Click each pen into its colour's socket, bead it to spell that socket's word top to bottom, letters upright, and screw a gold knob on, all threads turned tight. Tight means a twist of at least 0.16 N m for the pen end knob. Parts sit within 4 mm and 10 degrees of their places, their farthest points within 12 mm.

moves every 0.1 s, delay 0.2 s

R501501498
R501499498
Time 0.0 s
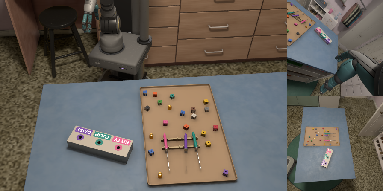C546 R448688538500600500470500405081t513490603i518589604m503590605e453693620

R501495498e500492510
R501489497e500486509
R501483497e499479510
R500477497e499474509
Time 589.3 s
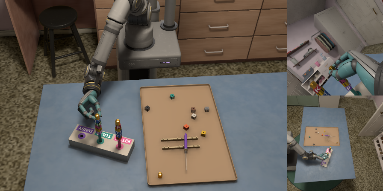C546 R461705429561504421421500439001t513530604i513551605m506537558e485653529

hold
R501501500500506500500m500500498
R501501501500511500500
R501501501500511500500
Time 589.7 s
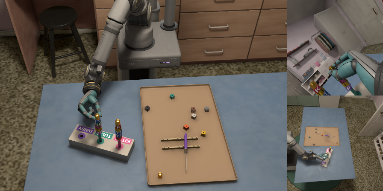C546 R461705429561504421421500439001t513530604i513551605m506537555e485653529

Rm500501498
R500501500
hold
hold
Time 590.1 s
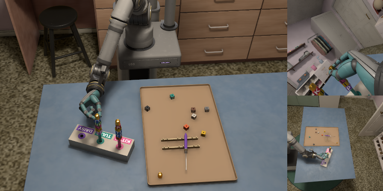C546 R461705429553504415415500447001t513531604i513551605m506537553e488652530

hold
R501501500500506500500
R501501501500511500500
R502501501500511500500
hold
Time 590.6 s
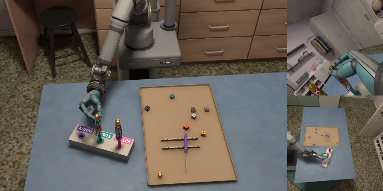C546 R461705429552504414414500448001t513531604i513551605m506538552e488652530

hold
hold
hold
hold
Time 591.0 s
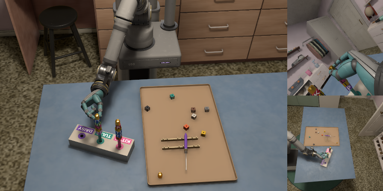C546 R461705429544504410410500456001t513531604i513551605m506538552e490651530

R500501500500506500500
R501501500500511500500
R501501501500511500500
hold
hold
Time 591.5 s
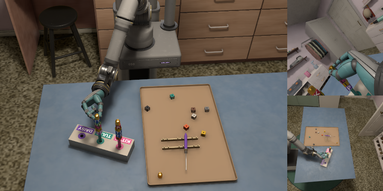C546 R461705429540504408408500460001t513531604i513551605m506538552e491651531

hold
hold
hold
hold
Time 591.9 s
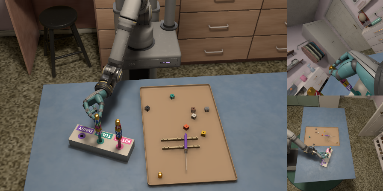C546 R462705430534504406406500466001t512531604i513552605m506538552e493651531

hold
R499501500t505529484
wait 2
R499501500500505500500
R500501501500509500500
hold
R500501501500506500500
hold
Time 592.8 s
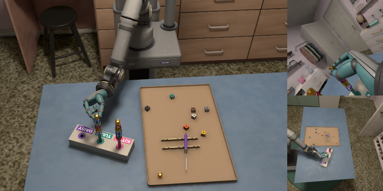C546 R462705430530504405404500470001t513532603i513552606m506538552e494650531

hold
R499501500
hold
R499501500500503500500e506499502
R500501500500507500500
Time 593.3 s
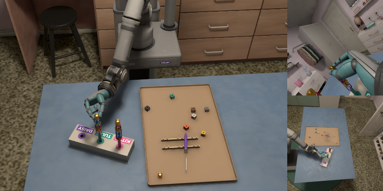C546 R462705430527504404404500473001t513532603i513552606m506538552e495650531

R501501501500509500500t505528485
hold
hold
hold
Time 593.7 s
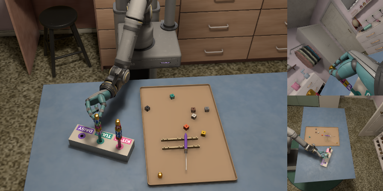C546 R462705430521504402402500479001t513532603i513552606m506538552e497651531

R499501500
hold
R499501500500502500500
R500501500500505500500
R501501500500509500500
hold
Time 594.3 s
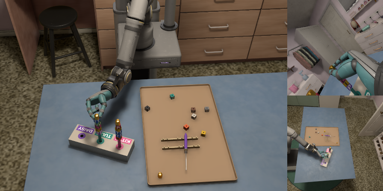C546 R462705430519504402402500481000t513532603i513552606m506538552e498651531

R500501501500506500500
Rt505526486i507465480
hold
Rt503523487i505474484
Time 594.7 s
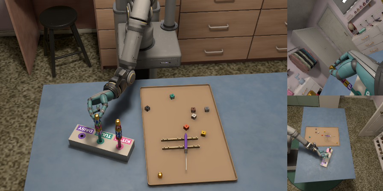C546 R462705430512504401401500488000t512533603i513553606m506538552e500651531

Rt502519490i504479488m500500501
R500501499t502515493i503483491
Rt501510496i502488495m500499502
Rt500505498i501493497m499499503
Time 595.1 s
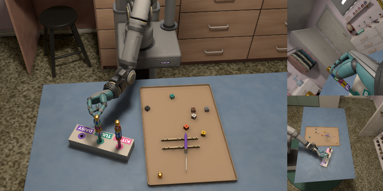C546 R461705431510504401401500490000t514535602i514546604m506538553e500651531

Rt500499500i500498499m499499503
hold
R501501498500497500500t500498501i500499500m500500502
R502501496500495500500t499494502i499504501
R502501496500493500500t500490502i499509501m500500502
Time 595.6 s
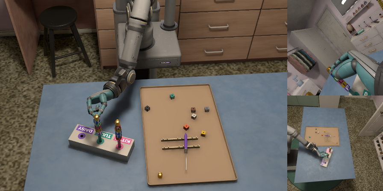C546 R461705431510504401401500490000t513534602i514546604m505537556e500651531

R502501496500493500500t500489502i499509501m500500502
R501501498500494500500i499509501m500500502
R500501498500494500500i500506501m500500502
Ri500502500m500500502
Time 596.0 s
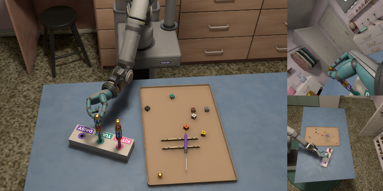C546 R462705430517504401401500483008t513525605i513554605m505537559e499651531

Ri500499500m500500502
Rm500500502
hold
hold
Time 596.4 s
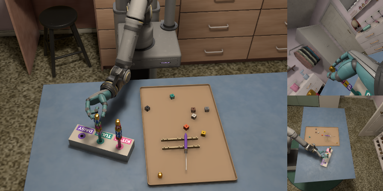C546 R462705430521504402402500479012t513522605i513557605m505537561e498651531

R500492500
R502483500502500500500
R513479501506502501500
R527482503512503501500
R544496504517505501500
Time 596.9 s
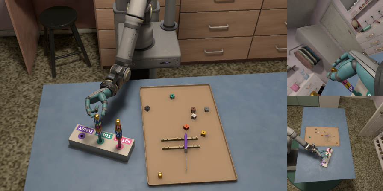C546 R462702430521505402402500479012t513522605i513556605m505537562e497650532

R555510505521505501500
R562521505523506501500
R565526505524505501500
R566528505524506501500
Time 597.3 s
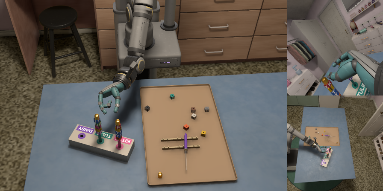C546 R475701431515522404401502485012t513522605i513556605m505537562e502645540

R566528505524506501500
R566529505524506501500
R565529505525506501500
R565530506525506501500
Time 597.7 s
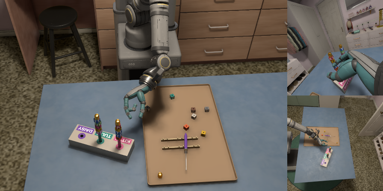C546 R498710433508548413400503493012t513522605i513556605m505537562e512646541

R565530506525506501500
R565530506525506501500
R564530505525506501500
R560530505524506500500
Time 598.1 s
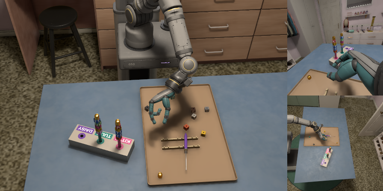C546 R519720436501570428400502500012t513522605i513556605m505537562e518653535

R553531504521505500500
R538530503515504500500
R523528502509502500500
R511520501
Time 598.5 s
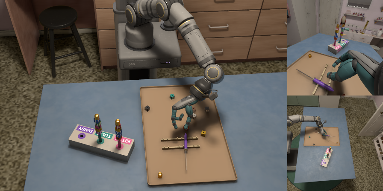C546 R535728438497584445400500506012t513522605i513556605m505537562e523664528

hold
hold
hold
hold
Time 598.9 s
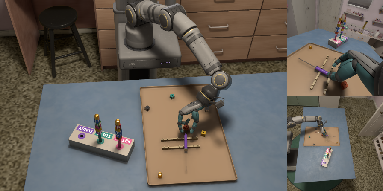C546 R539734438496587450400500507012t513522605i513556605m505537562e527673525

R498505496
R498510492
R498516489
R498519489
R498520491
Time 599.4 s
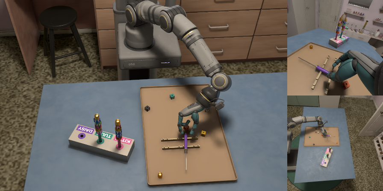C546 R539737436496586450400500507012t513522605i513556605m505537562e527676523

R499518494
R499513497
hold
hold
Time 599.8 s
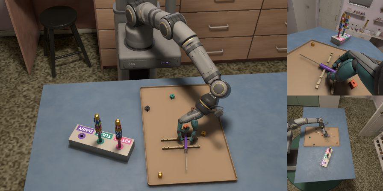C546 R539742434496587450400500507012t513522605i513556605m505537562e527681522

hold
hold
Rt500506500i500495500
hold
Rt499506500i500495500
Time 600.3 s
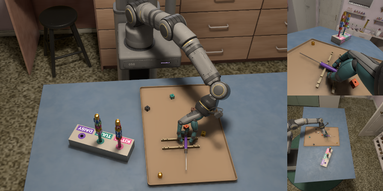C546 R539743434496586450400500507012t513522605i513556605m505537562e527682521

Rt500506500i501494500
Rt500506500i501495500
Rt500503500
Rt500506498i500495498
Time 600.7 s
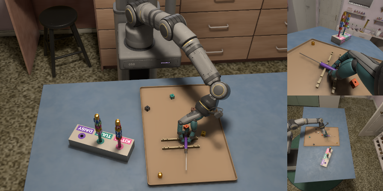C546 R539743434496586450400500507002t513529605i513550606m505537562e527682521

Rt501510496i501490496m500500497
Rt501513495i502487495
hold
Rt501513495i502487495m500500497
hold
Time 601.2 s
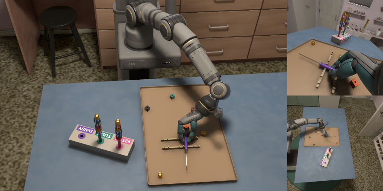C546 R539743434496586450400500507000t513531605i513549605m505537560e527682521

Rm500500497
hold
R499496501
R497487502m500500498
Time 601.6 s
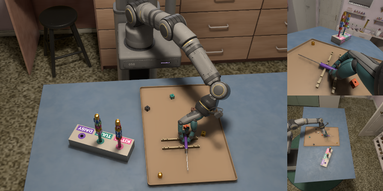C546 R539743434496586450400500507000t512531604i513549605m505537557e527682521

R490479508
R479476517e491454515
R466480527t502513496m500501498
R456490537
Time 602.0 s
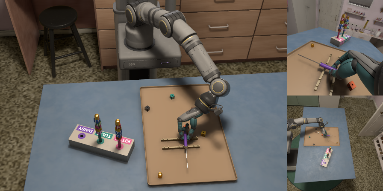C546 R538739435496586450400500507000t512531604i513549605m505537555e527679522

R448499543
R445505547500501500500
R443508548
R443510548
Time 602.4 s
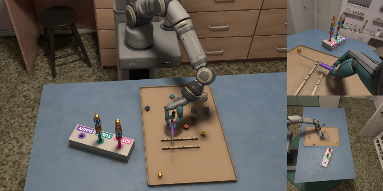C546 R524735446497586449400500507000t513531605i513549605m505538553e521661529

R443510548500500500500
R443510548
R444510547
R447511546
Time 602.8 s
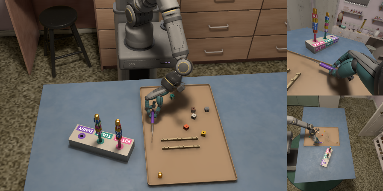C546 R504737462497585448400500507000t513531605i513549605m505538553e512647541

R451512542
R458514536
R467517528
R477519519
